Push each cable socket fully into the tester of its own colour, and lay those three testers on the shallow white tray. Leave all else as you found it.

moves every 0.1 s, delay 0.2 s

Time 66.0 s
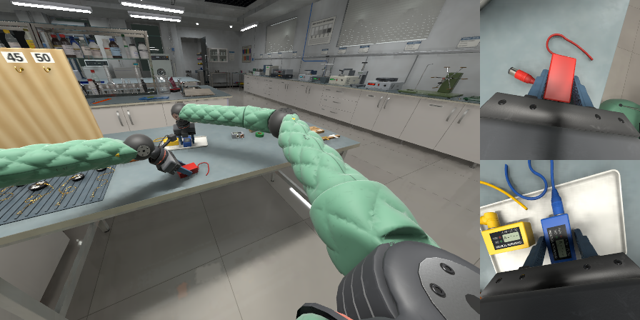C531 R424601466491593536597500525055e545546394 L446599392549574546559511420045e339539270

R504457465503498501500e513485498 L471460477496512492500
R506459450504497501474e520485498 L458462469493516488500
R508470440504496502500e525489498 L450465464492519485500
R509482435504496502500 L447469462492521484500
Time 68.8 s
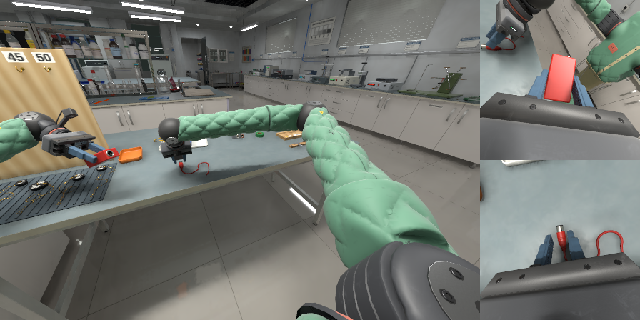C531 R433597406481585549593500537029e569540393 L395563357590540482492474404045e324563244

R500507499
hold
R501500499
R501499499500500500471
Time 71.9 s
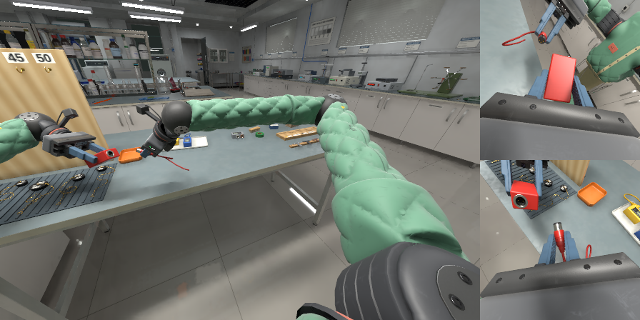C531 R420565369426562524509473596018e582534390 L395563357590540482492474404045e324563244

hold
hold
hold
hold
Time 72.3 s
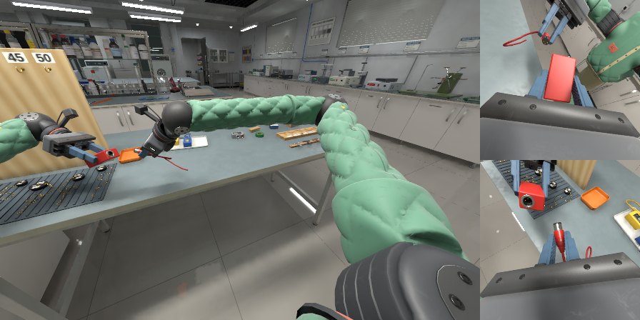C531 R420564368425562523506472596018e582534390 L395563357590540482492474404045e324563244

R501499499501500500500 L500498499499500500500
R500500498503502500500 L500498499495500501500
R499500497506504499500 L499497499491500503500
R497500496511507497500 L497495499483500505500
R495499494515508496500 L496493499475500506500
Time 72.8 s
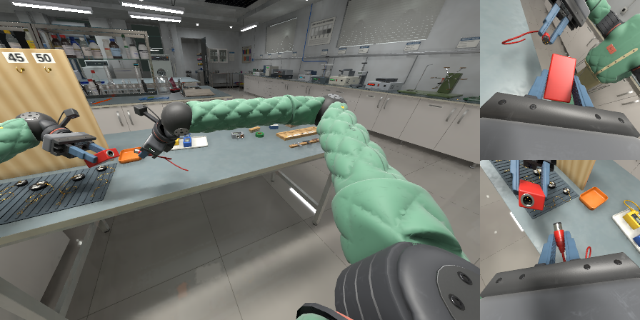C531 R420565367425561526508470595018e582534390 L395563357590540480493470405045e324562244

R494498494519507494500 L496492499469499506500
R493496495521505492500 L496492499468498506500e510483521
R493494496522501492500 L495491499466496505500
R492491497522497493500 L496490499467495504500
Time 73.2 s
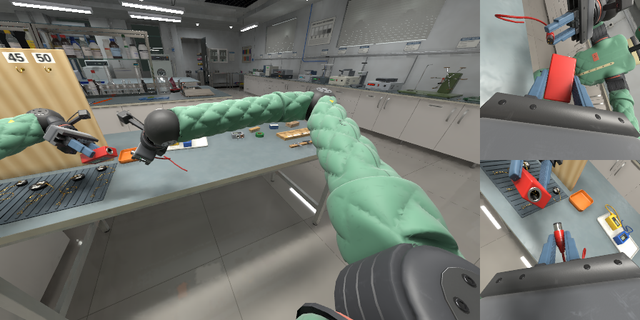C531 R418565366433558546514448584018e571529391 L393561357587537467498437423045e326557250

R492490499523493495500 L498490499466494502500
R491489501523490497500 L498489500467492501500e504495508
R491488504523487501500 L498490500468491500500e501496500
R490487506524484504500 L498489500467489499500e498500495
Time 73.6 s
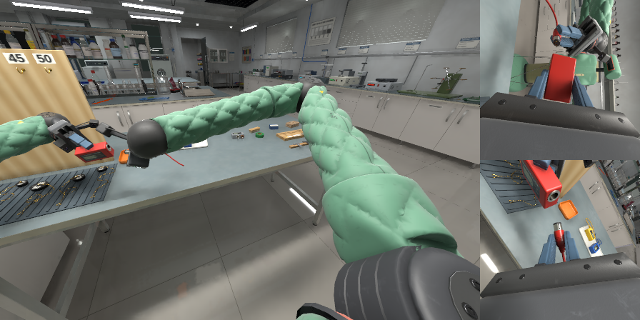C531 R414562365434546559504423564018e561521390 L391558357588522459505408462045e328551254

R489486507523482509500 L499489500468488497500e496501492
R487487507522481513500e518521503 L499489500469487496500
R487489509520482517500e517525504 L500489501472486496500
R488488508518483518500 L499490500474486496500
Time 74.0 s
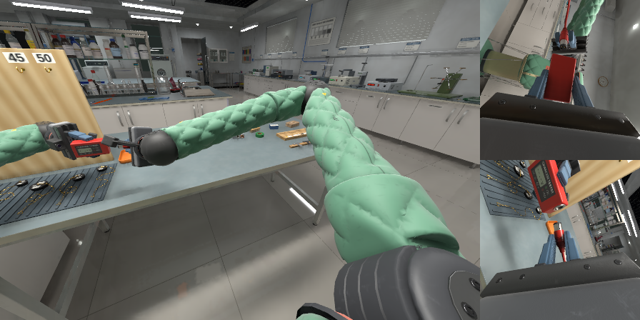C531 R409557368419521554499406535018e565523390 L390554358594502467505401509045e327548250

R492492506513487516500 L500492500481489497500
R495496504508491511500 L501495501488493498500
R498498503503495507500 L501496500494496499500
R500498500
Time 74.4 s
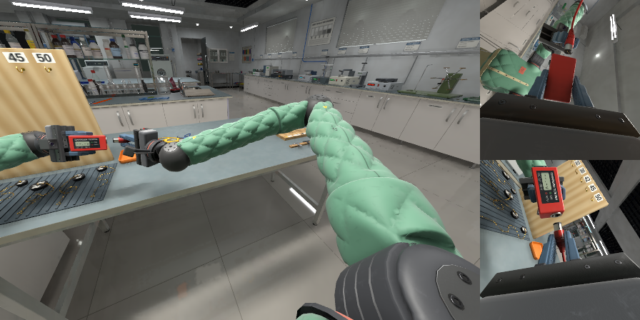C531 R404554371408491537516402515018e572535392 L390551358598490486496409541045e323547241

R500498499500500501500
R500498499 L501498499
hold
hold
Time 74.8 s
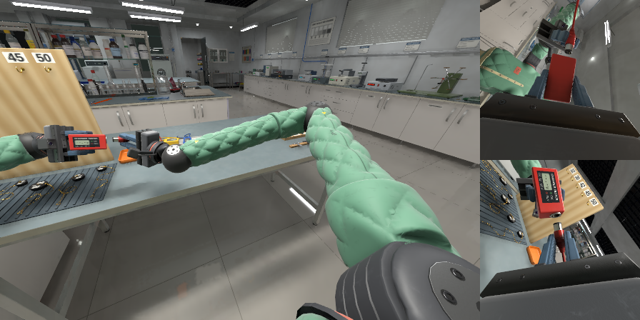C531 R404553372407486534519403513018e573540393 L390550358599488488495410544045e322547238

hold
hold
hold
hold
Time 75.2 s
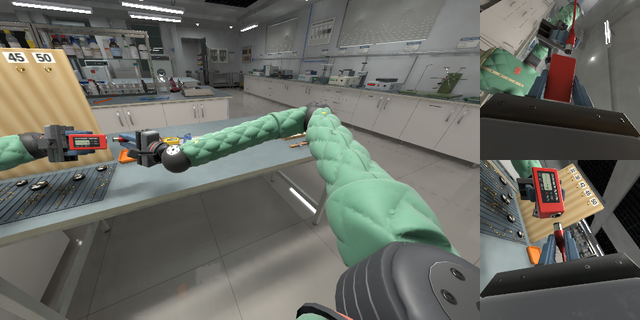C531 R404553372407486534519403513018e572540393 L390550358599488488495410544045e322547239

hold
hold
hold
hold
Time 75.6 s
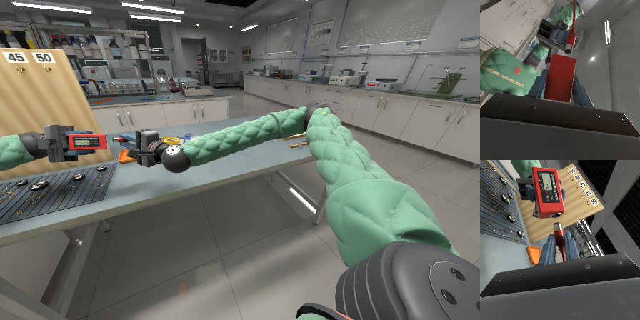C531 R404553372407486534519403513018e572540393 L390550358599488488495410544045e322547239

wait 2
R498497497
R496496495500501500500
R495496495
R495497496
